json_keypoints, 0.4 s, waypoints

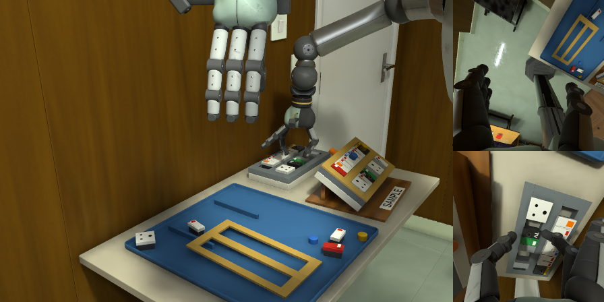R 444 -509 96, 6 0 -100, 100 -6 6, 42, tips 0 -30 146, 23 101 131, 0 30 148, -23 100 131. L 417 246 458, 0 0 -100, 0 -100 0, 126, tips 0 76 145, 23 -74 147, 0 -74 147, -23 -74 147. Base. Camera 279 814 598, 27 -90 -35, -96 -28 -2
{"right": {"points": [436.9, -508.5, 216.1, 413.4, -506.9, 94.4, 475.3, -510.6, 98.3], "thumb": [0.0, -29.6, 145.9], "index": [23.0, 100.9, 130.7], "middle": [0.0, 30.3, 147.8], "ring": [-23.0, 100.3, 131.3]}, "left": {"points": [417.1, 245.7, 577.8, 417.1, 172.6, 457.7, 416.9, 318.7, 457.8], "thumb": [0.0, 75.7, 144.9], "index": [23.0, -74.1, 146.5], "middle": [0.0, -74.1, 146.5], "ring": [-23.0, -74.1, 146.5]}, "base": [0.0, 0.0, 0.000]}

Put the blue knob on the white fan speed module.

{"right": {"points": [440.8, -439.7, 220.9, 420.4, -450.6, 99.9, 469.3, -424.5, 102.0], "thumb": [0.0, -27.6, 145.6], "index": [23.0, 102.8, 128.8], "middle": [0.0, 26.4, 147.1], "ring": [-23.0, 103.5, 128.0]}, "left": {"points": [418.4, 245.8, 577.0, 418.3, 172.7, 457.1, 418.2, 318.8, 457.0]}, "base": [-0.2, 0.2, 0.000]}
